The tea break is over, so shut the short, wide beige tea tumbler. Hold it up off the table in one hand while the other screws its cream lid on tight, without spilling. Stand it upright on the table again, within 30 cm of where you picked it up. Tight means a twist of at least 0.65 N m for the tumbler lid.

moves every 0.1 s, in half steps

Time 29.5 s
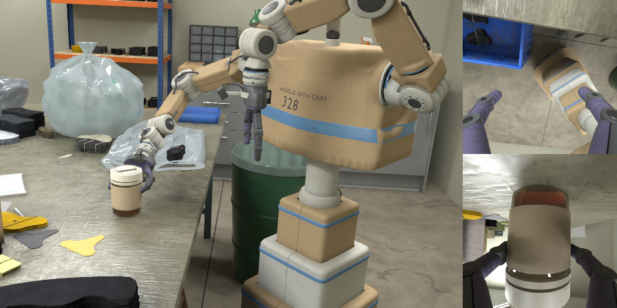C517 R433621561486535407599500485073t500453646i500544647e467563666 L516574514501600501486499599110t500563646i500437647e572484503

hold
R504498501502500498500t500520498i500468493
R504496501504500499500t500505500i500492500
R504496499506500501500t500499500i500502500
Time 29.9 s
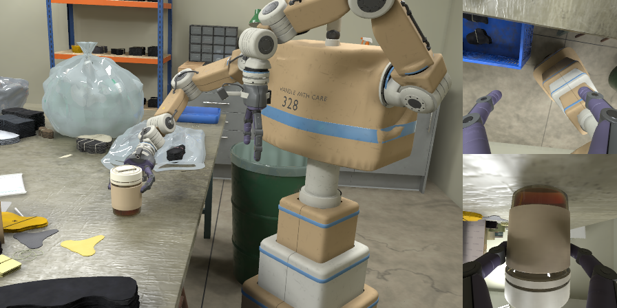C517 R433621561486537408599500485076t500452646i500544647e467563667 L516574514501600501486499599110t500563646i500437647e572484503

R502494498506500501500t500497500i500504500
R502494498506500499500t500495500i500507500
R504494501506500499500t500481499i500520499
R504492513t500482500i500521499
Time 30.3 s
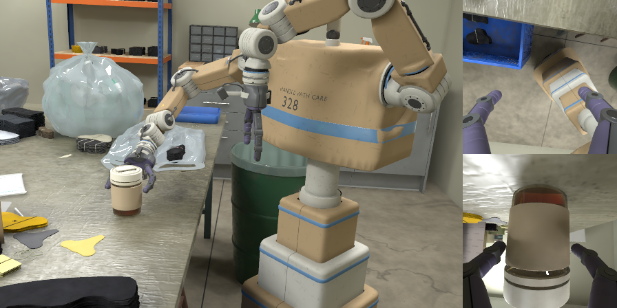C517 R433621561486540410599500485104t500438646i500558647e466561667 L516574514501600501486499599110t500563646i500437647e572484503

R506490527t500489500i500515499
R508484544t500496501
R512480558
R512470570
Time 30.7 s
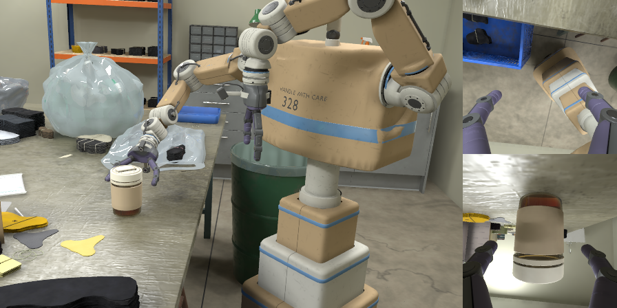C517 R434619569486541410599500484121t500431646i500568646e468555672 L516574514501600501486499599110t500563646i500437647e572484503

R513460577t500501500
R513454577
R513450573
R512458556
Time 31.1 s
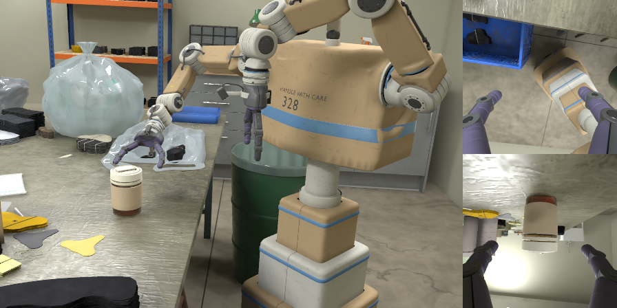C517 R436609587486541410599500484120t500432646i500568646e472541680 L516574514501600501486499599110t500563646i500437647e572484503

R510466542
R507482523
hold
hold
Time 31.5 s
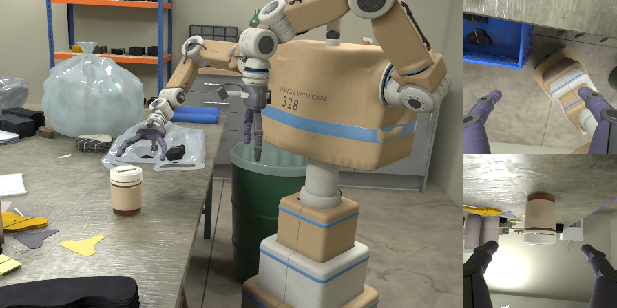C517 R437607591486541410599500485120t500432646i500568646e474535682 L516574514501600501486499599110t500563646i500437647e572485503

hold
R502496498
hold
hold
